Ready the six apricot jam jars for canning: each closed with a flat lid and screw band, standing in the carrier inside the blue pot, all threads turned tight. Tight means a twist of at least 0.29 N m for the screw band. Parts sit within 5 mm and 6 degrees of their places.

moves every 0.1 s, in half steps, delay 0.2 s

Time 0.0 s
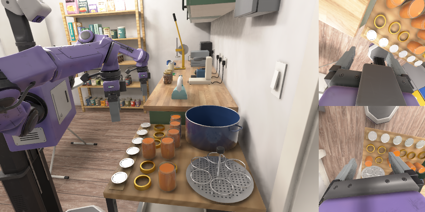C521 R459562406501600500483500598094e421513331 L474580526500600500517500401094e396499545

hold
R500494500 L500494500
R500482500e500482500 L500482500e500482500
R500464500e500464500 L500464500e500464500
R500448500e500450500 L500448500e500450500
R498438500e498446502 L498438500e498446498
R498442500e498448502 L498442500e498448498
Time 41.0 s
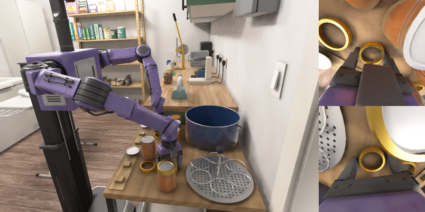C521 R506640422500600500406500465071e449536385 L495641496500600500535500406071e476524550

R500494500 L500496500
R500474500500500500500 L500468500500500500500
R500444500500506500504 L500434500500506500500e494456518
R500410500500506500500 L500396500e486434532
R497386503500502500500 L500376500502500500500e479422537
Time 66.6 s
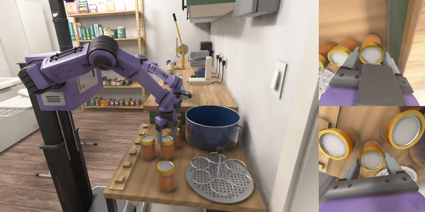C521 R505618448500600500594500533071e455506413 L522619517501600500565500576071e468541577

L500508498500512502500
R502508502500502500500
L500508500
R502508502500502500511 L500508500500500500511
R502506502
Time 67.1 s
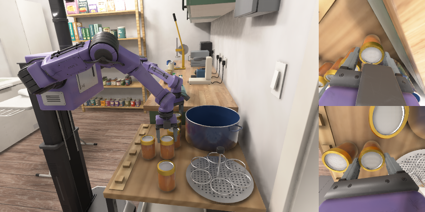C521 R505619448500600500600500506071e455505415 L522619517500600500583500555071e468541577

R502504502500500500500 L502502500
L500496500
R498490500 L498490500
R493470504500498500500 L498476500
R486446509500496500500 L500458500
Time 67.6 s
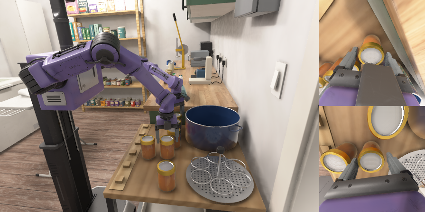C521 R506619448500600500600500506082e455505415 L522620517500600500583500555082e468541577

R461432527500486500500 L498438498
R432432544500478500500e466432501 L493426495e498472511
R415444553500472500500e466438505 L483428489e498474509
R415454551500472500500 L474440483500498502500e501478504
R426466545500474502500 L469456478502496502500
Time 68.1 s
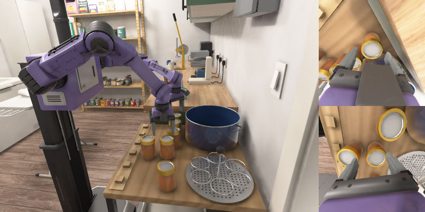C521 R495606455501600500598499518082e449492415 L521606517500600499583500555082e467535580

R439474538498478502500 L468474474
R453480531500484502500 L473484477500496500500
R466486522500488502500 L478490482
R480492513 L486494491
R491496504
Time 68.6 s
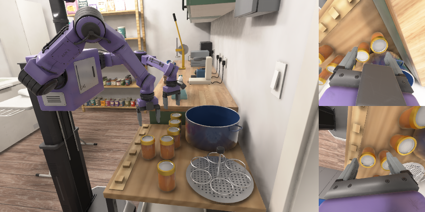C521 R482600463501600500594499533082e444485418 L515599512500600500582500557082e467532580

R498500500
hold
hold
hold
B500500494
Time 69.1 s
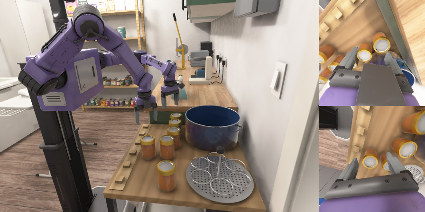C521 R481599464500600500594500535082e444484418 L514599511500600500582500558082e467531580

B501500484
B502500471
L501500496 B502500460
R501500496 B502500450
R499500496 L499500496 B503500441
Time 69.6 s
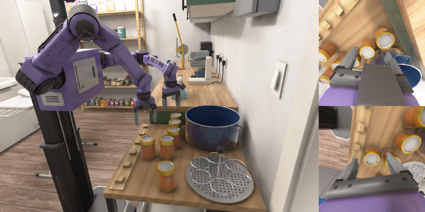C521 R479599455500600500597500526082e439484413 L516599499500600500587500550082e474531573

B504500433
L499500498 B504500427
R499500498 B504500423
B504500420
B505500419
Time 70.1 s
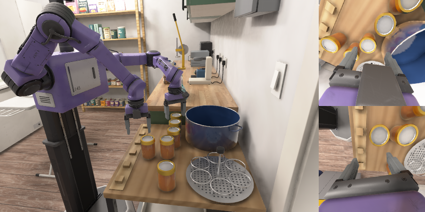C521 R469599429500600500600500500082e421484400 L517599462500600500597500526082e495531546

L497498499 B505500420
B504500422
R500500500 B504500426
B504500433
B503500441
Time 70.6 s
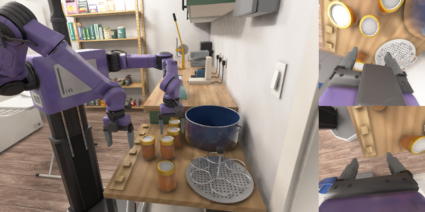C521 R452599405500600500596500472082e397484390 L507599423500600500600500498082e509531510

L502500501 B502500449
B502500459
R500500503 B502500471
L501500503 B501500483
R503500502 L502500504
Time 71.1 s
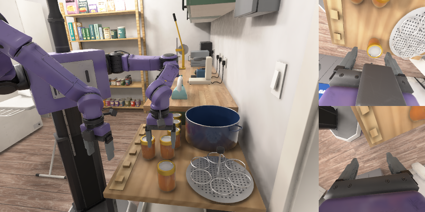C521 R440599395500600500591500458082e382484388 L497599405500600500599500483082e513531487

hold
hold
hold
hold
hold
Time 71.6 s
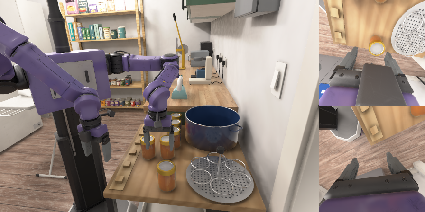C521 R439599394500600500590500457082e381484388 L497599404500600500598500482082e513531485

E512498
E538493
E572488
E603482
E621479
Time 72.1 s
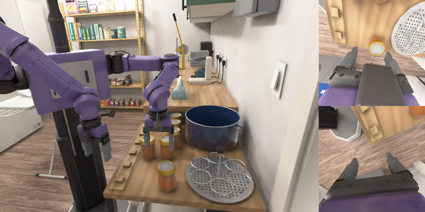C521 R440599394500600500590500457082e381484388 L497599404500600500598500482082e513531485

E622479
E604482
E571488
hold
hold
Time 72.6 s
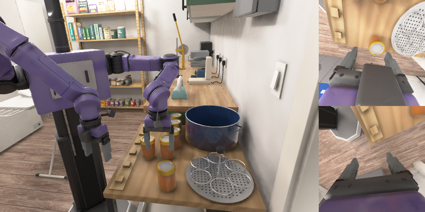C521 R440599394500600500590500457082e381484388 L497599404500600500598500482082e513531485

hold
hold
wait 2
R510502508509504496500 L519480501500492500472
R521504515520508491500 L544462503500484500500
R531508525533512483500 L584462505500470500500
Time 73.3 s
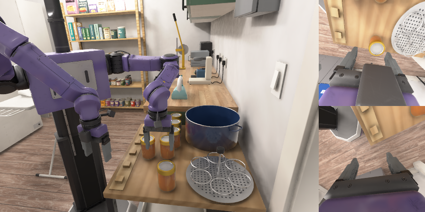C521 R440599394500600500590500457082e381485388 L497599404500600500598500482077e513531486

R539508531540514479500 L616478507500458500500
R544508532545516474500 L639490509500448500500e504498514
R545508532545516474500 L645492510500446500500e501504504
R543506528540516473500 L643494510500446500500e498504492
R540504527537516474500 L637492510502448499500e493500475
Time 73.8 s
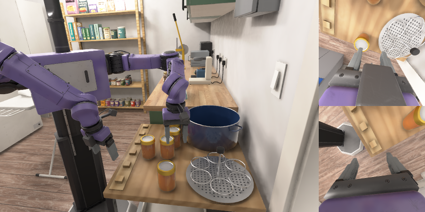C521 R449601401519593530585500447082e374497374 L523592406500600500599500516054e514529489

R535502524533514475500 L626494508501452498500e491502465
R532502520529512478500 L614494507499458498500e489506459
R527502516524510481500 L595500506499466498500
R522502513521508484500 L576506505499472498500
R518500512517508487500 L549518504499482498500
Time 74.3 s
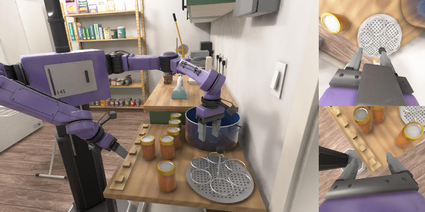C521 R456602406537580548579500439082e367512365 L549591407499600500588501548054e511529481

R513500509512506491500 L525526502499490498500
R507500504507504494500 L508522500
hold
hold
hold
